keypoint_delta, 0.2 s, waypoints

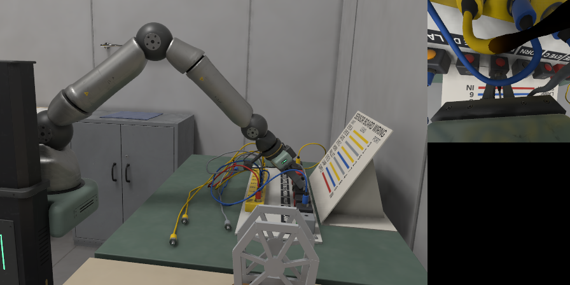R 265 342 1075, 65 76 9, -15 1 99, 14. Base. Camera 413, 1 21 98, 100 -3 0

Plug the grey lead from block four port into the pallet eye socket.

R502497500497500513501500486 B500500500
